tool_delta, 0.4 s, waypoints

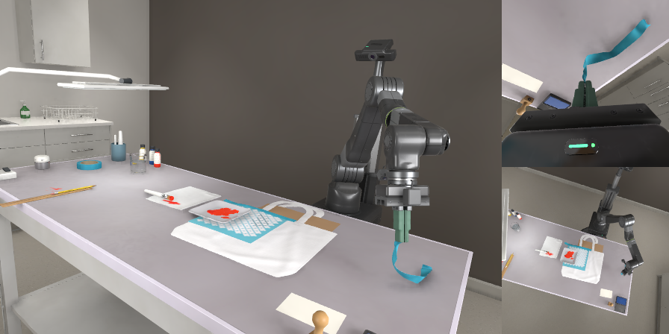R 374 316 728, 5 97 -25, 98 0 20, 1. Camera 450, 2 23 97, 100 -7 0

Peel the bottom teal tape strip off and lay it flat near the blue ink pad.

R499509486499499510499
